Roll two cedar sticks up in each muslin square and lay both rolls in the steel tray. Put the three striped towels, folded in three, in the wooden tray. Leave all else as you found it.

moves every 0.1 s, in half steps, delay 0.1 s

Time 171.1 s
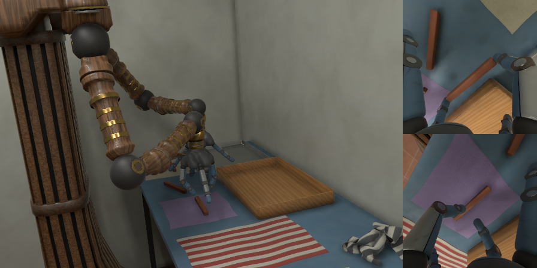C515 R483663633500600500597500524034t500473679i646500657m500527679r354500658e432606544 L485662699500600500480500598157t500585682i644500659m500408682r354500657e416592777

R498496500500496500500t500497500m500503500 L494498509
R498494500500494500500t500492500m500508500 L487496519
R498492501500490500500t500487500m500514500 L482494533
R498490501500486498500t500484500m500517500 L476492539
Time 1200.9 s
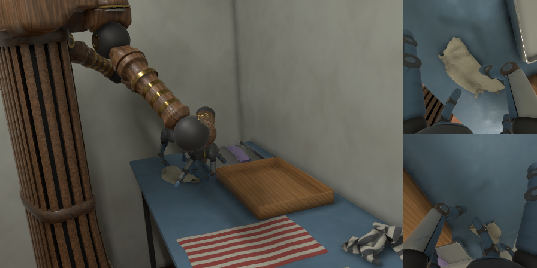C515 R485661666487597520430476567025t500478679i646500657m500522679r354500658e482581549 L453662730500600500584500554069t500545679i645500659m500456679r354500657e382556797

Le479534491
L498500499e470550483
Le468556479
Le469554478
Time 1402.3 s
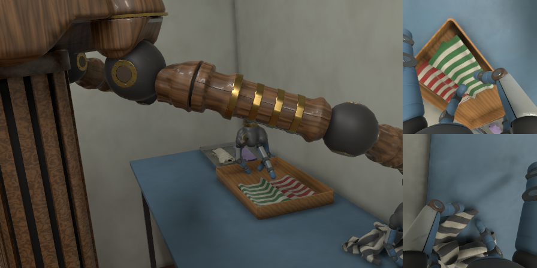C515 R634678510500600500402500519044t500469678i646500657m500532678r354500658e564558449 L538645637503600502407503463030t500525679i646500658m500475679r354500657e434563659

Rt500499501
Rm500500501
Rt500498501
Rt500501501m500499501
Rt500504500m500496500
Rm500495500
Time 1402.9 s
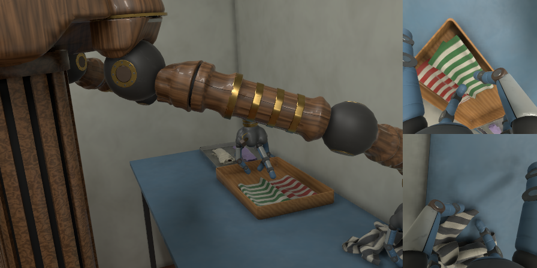C515 R634677510500600500402500519042t500470679i646500657m500531679r354500658e564558449 L538645637503600502407503463030t500525679i646500658m500475679r354500657e435563659

Rt500505500m500495500
Rt500504500m500495500
Rt500504500m500495500
Rt500505500m500495500
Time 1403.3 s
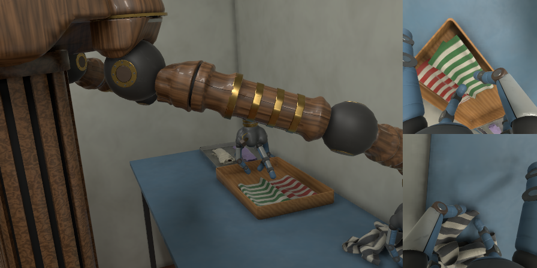C515 R634677510500600500402500519028t500476679i646500657m500524679r354500658e564558449 L538645637503600502407503463030t500525679i646500658m500475679r354500657e435563659

Rt500504500m500495500
Rt500504500m500495500
Rt500505500m500495500
Rm500495500
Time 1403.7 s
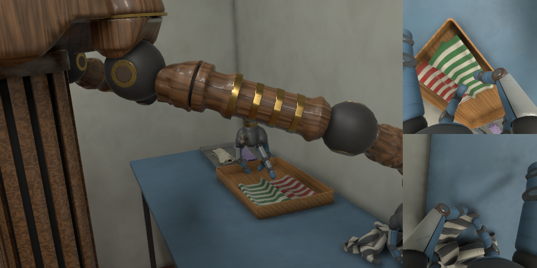C515 R634677510500600500402500519019t500481679i646500657m500519679r354500658e564558449 L538645637503600502407503463030t500525679i646500658m500475679r354500657e435563659

Rt500504500m500495500
Rt500504500m500495500
Rt500504500m500495500
Rt500504500m500495500
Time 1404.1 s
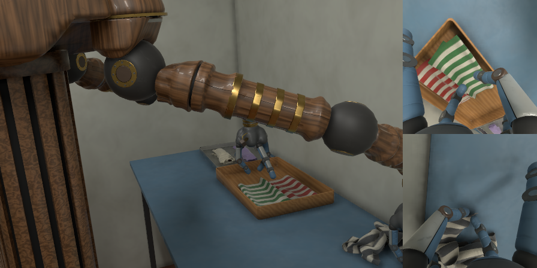C515 R634677510500600500402500519007t500486679i646500657m500513679r354500658e564558449 L538645637503600502407503463030t500525679i646500658m500475679r354500657e435563659

Rt500505500m500495500
Rt500505500m500495500
Rt500505500m500494500
Rt500506499m500493501
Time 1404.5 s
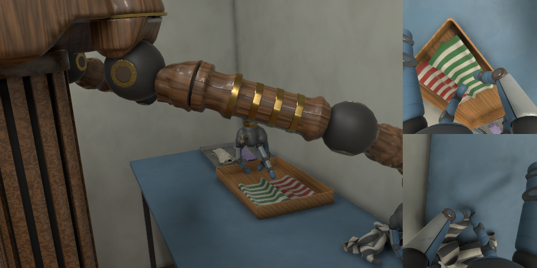C515 R634677510500600500402500519001t500489681i646500657m501510681r354500658e564557449 L538645637503600502407503463030t500525679i646500658m500475679r354500657e435563659

Rt500510495i498500502m500487493r501500501
Rt500520488i493500506m499476483r505500504
Rt500527483m499466475r509500507
Ri492500506r508500506
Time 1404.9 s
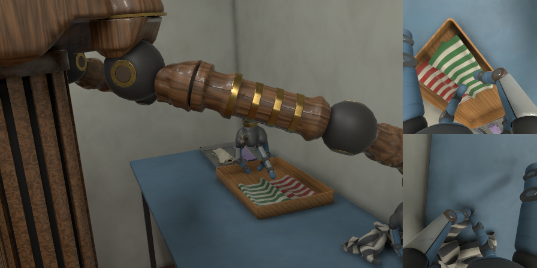C515 R634677510500600500402500519000t500490681i641500662m501509681r360500662e564557449 L538645637503600502407503463030t500525679i646500658m500475679r354500657e435563659

Rt500525484i492500506m499466477r508500506
Ri492500506r508500506
Ri492500505r508500505
Ri492500505r508500505
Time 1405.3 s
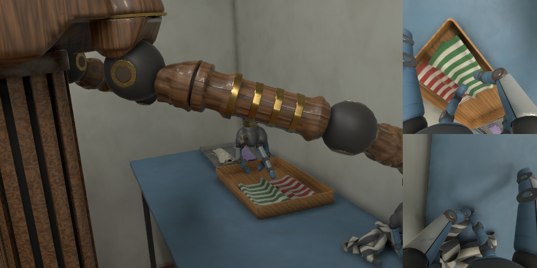C515 R634677510500600500402500519000t500490681i631500669m501509681r369500669e564557449 L538645637503600502407503463030t500525679i646500658m500475679r354500657e435563659

Ri492500505r508500505
Ri492500505r508500505
Ri493500504
Ri496500502
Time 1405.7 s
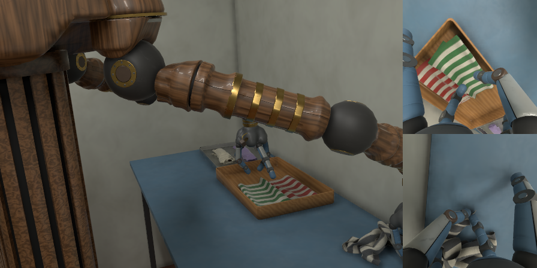C515 R634677510500600500402500519000t500490681i622500675m501509681r378500675e564557449 L538645637503600502407503463030t500525679i646500658m500475679r354500657e435563659

hold
Ri498500500
Ri498500501
Ri497500501
Ri497500501
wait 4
R497500498
R495492497
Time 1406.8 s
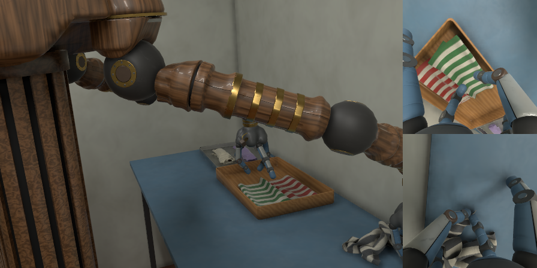C515 R634677510500600500402500519000t500490681i615500677m501509681r379500675e564557449 L538645637503600502407503463030t500525679i646500658m500475679r354500657e435563659

R493480495
R493468495
R495462497
R495464497
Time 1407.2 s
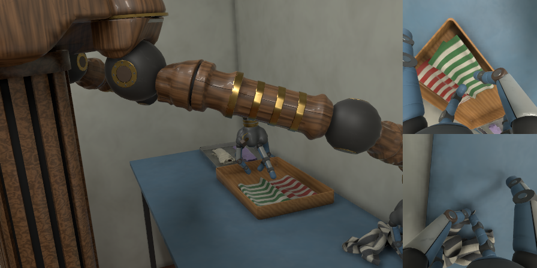C515 R634672509500600500402500519000t500490681i615500677m501509681r379500676e564554445 L538645637503600502407503463030t500525679i646500658m500475679r354500657e434563659

R492466497
R491466499e506480499
R491466499e503476495
R487468501501500498500
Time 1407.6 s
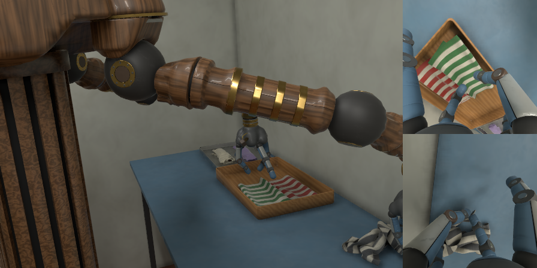C515 R633665509501600500402501519000t500490681i615500677m500509681r379500676e565548441 L538645637503600502407503463030t500525679i646500658m500475679r354500657e434563659

R484468502
R483466503501498498500
R485468504501498498500
R485468504499500497500
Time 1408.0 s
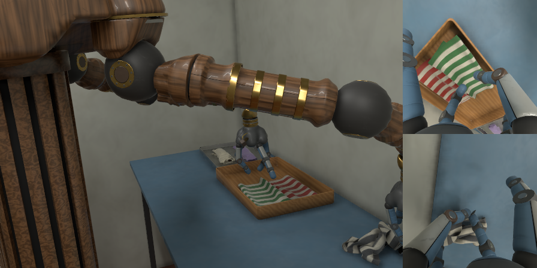C515 R630658509502600501402502518000t500490681i615500677m500509681r379500676e565544436 L538645637503600502407503463030t500525679i646500658m500475679r354500657e434563659

R485468504499500497500
R486470503501498498500e500480493
R487474501501498498500m500466476
R489482502501500498500
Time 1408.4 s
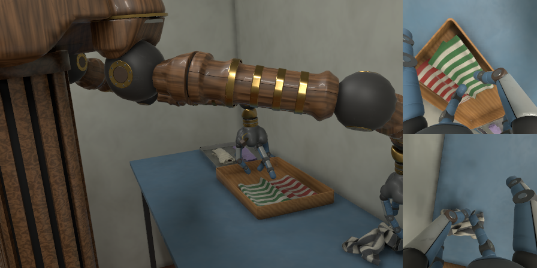C515 R627652510504600501402504517000t500490681i615500677m500509681r379500676e565539432 L538645637503600502407503463030t500525679i646500658m500475679r354500657e434563659

R493490503
hold
hold
R489486502500498500500
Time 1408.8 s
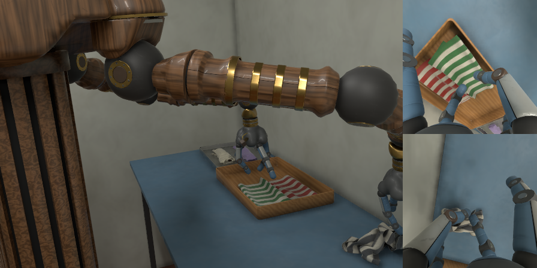C515 R627650510505600501402505517000t500490681i615500677m500509681r379500676e565538432 L538645637503600502407503463030t500525679i646500658m500475679r354500657e435563659

R480472508499498497500
R469458513501496496500
R462450517501494496500e502470494
R462446517501494496500e502462494
